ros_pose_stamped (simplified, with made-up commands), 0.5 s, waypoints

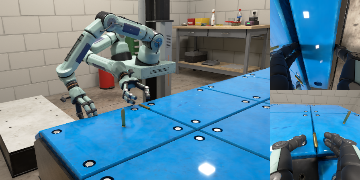R 404 527 92, 12 92 -38, 99 -13 -2, 59, tips 0 -40 177, 15 39 178, -15 44 178. L 665 433 11, -10 62 -78, -1 -79 -62, 111, tips 0 70 176, 15 -65 178, -15 -62 178. Camera 1140 1492 483, -57 -78 -28, -80 60 -3
right_pose: {position: {x: 0.4035, y: 0.5270, z: 0.0919}, orientation: {x: -0.629, y: -0.544, z: -0.413, w: 0.371}}
right_gripper: {position: 0.0594}
right_thumb: {thumb_x: 0.0000, thumb_y: -0.0404, thumb_z: 0.1769}
right_index: {index_x: 0.0152, index_y: 0.0387, index_z: 0.1784}
right_middle: {middle_x: -0.0152, middle_y: 0.0445, middle_z: 0.1784}
left_pose: {position: {x: 0.6653, y: 0.4328, z: 0.0112}, orientation: {x: -0.944, y: -0.009, z: 0.048, w: 0.326}}
left_gripper: {position: 0.1110}
left_thumb: {thumb_x: 0.0000, thumb_y: 0.0699, thumb_z: 0.1758}
left_index: {index_x: 0.0152, index_y: -0.0648, index_z: 0.1783}
left_middle: {middle_x: -0.0152, middle_y: -0.0625, middle_z: 0.1781}

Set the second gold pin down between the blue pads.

right_pose: {position: {x: 0.4156, y: 0.4781, z: 0.0985}, orientation: {x: -0.749, y: -0.434, z: -0.297, w: 0.403}}
right_gripper: {position: 0.0982}
right_thumb: {thumb_x: 0.0000, thumb_y: -0.0623, thumb_z: 0.1769}
right_index: {index_x: 0.0152, index_y: 0.0613, index_z: 0.1785}
right_middle: {middle_x: -0.0152, middle_y: 0.0610, middle_z: 0.1786}
left_pose: {position: {x: 0.6658, y: 0.4266, z: 0.0073}, orientation: {x: -0.943, y: -0.010, z: 0.047, w: 0.328}}
left_gripper: {position: 0.0982}
left_thumb: {thumb_x: 0.0000, thumb_y: 0.0645, thumb_z: 0.1770}
left_index: {index_x: 0.0152, index_y: -0.0650, index_z: 0.1784}
left_middle: {middle_x: -0.0152, middle_y: -0.0646, middle_z: 0.1780}
